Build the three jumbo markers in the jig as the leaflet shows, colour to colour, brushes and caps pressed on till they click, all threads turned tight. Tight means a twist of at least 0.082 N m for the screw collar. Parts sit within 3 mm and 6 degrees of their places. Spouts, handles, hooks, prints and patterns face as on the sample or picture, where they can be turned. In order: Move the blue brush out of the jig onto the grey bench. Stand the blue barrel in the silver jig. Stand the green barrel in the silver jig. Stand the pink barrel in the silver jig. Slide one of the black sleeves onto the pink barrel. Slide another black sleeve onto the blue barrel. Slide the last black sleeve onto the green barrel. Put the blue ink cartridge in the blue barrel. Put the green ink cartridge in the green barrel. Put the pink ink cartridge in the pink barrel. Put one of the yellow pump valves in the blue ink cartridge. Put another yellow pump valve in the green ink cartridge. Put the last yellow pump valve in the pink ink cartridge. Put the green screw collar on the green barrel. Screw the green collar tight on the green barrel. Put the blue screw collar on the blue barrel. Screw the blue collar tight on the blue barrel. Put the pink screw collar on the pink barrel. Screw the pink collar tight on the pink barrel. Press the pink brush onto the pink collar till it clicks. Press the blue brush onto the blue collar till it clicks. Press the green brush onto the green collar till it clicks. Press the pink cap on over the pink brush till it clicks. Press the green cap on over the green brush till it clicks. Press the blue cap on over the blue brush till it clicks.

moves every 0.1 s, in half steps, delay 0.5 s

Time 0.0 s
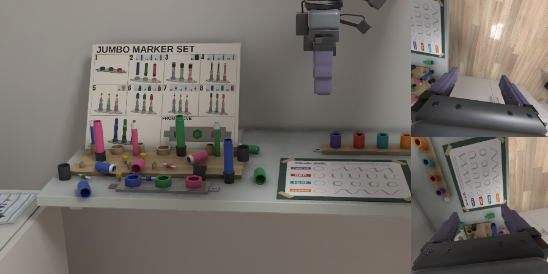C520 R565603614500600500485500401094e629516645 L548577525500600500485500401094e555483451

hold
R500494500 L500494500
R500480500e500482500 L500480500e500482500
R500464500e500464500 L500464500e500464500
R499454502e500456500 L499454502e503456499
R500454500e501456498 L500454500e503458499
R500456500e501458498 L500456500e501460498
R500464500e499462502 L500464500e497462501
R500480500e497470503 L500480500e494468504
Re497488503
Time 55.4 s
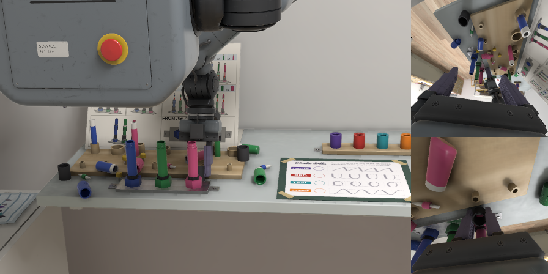C520 R491653611494595470598499480027e540539596 L422610636551579465558499582094e343528602

R486428463532496493500
R482458448544496491500
R481490450541496492500
R486510463531496494500
R491510481517498497500
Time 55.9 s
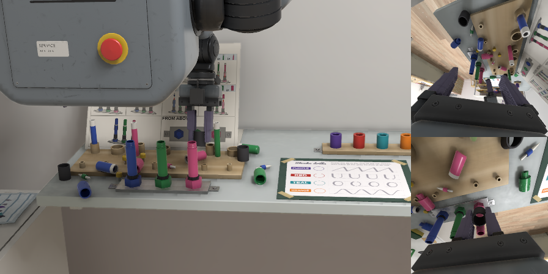C520 R492630613495597478598501480027e546524593 L422610636551579465558499582094e343528602

hold
hold
hold
hold
hold
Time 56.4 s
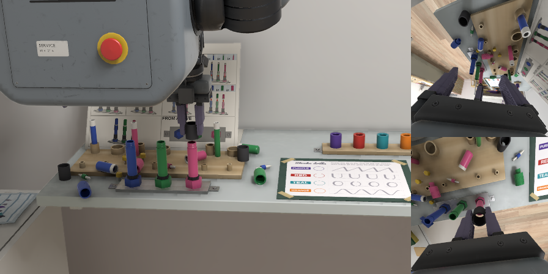C520 R488624602501599511599500484027e549515590 L422610636551579465558499582094e343528602

hold
R500510500
R500520500
R500524500
R500522500
R500522500
R500522500
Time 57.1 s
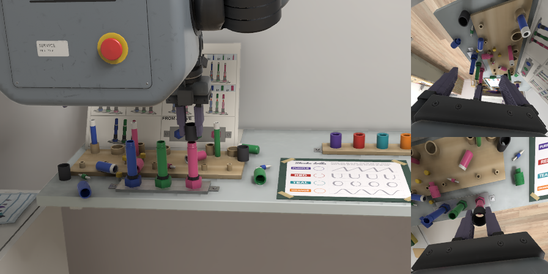C520 R488624602502599512599500484027e548515591 L422610636551579465558499582094e343528602

R500516500
hold
hold
hold
R501516498500506500500e489504504
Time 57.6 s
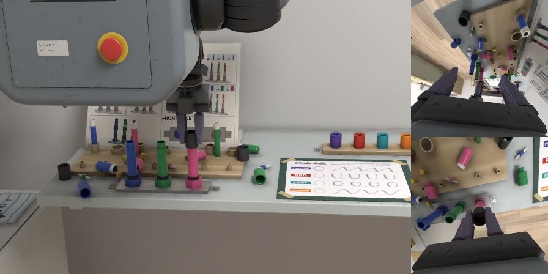C520 R488629602502599512599500484027e548519592 L422610636551579465558499582094e343528602

R501528498500512500500e490516507
R501540498498518499500e491532509
R500548500498524499500e486538511
R500550500500524500500
R501546498502522501500
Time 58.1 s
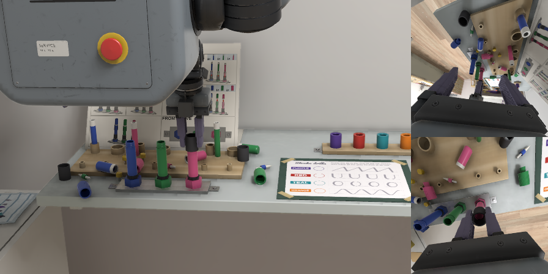C520 R488631602502599512599500483027e547520592 L422610636551579465558499582094e343528602

R501538498502514501500
R501530498500506500500
R501526498
R501522498
R501516498
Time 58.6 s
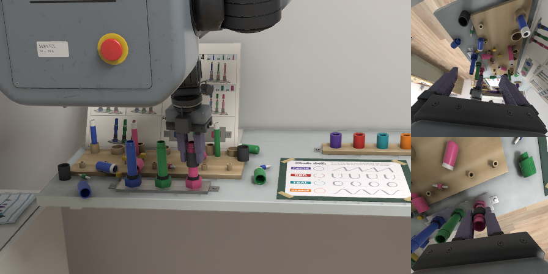C520 R488641602504599510593500464027e544527594 L422610636551579465558499582094e343528602

hold
hold
R500506500
R500502500500500500516
R500500500
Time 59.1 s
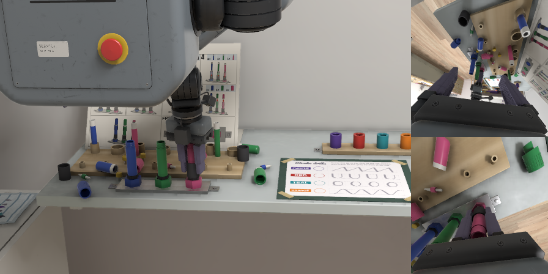C520 R488646602505599511592500460027e543532595 L422610636551579465558499582094e343528602

hold
hold
hold
hold
R507492519 L494516495501492503460
R515480535 L487534490501480503460
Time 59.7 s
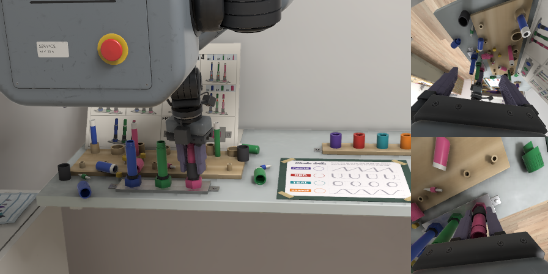C520 R488646602505599510592500460038e543532595 L422610636551579465558499582094e343528602

R524452539498504504500 L480554482501466503460
R530430536496510509500e552448473 L471570476503456503500
R544430529490524522500e586456452 L470578473502452501460
R555440523482538534540 L468580474501450498473
R564448518476544537540 L470578473501450494500
R564452518474544537540 L470574475500452491500
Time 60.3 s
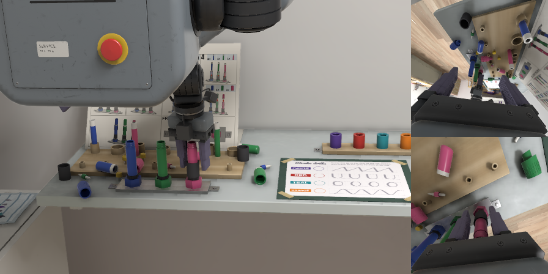C520 R490644606505599511592500460043e545530595 L420614634552579469551500586094e339530600

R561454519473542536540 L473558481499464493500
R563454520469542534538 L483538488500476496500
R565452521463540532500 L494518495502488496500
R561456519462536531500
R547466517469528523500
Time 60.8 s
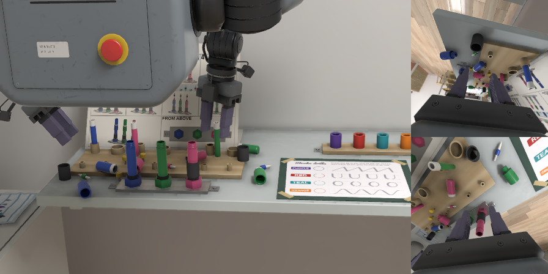C520 R503627614483598499576513436043e570522579 L412635627561579496508499600047e324542583

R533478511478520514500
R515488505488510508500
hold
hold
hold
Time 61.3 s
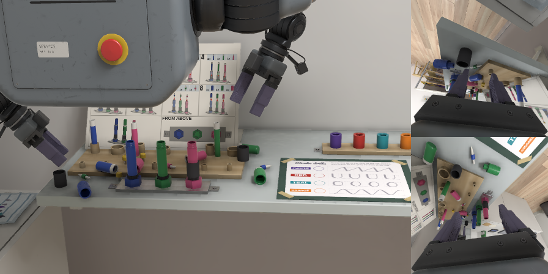C520 R521613619449585484541507409092e584526565 L408644624564576508488499599047e320545576

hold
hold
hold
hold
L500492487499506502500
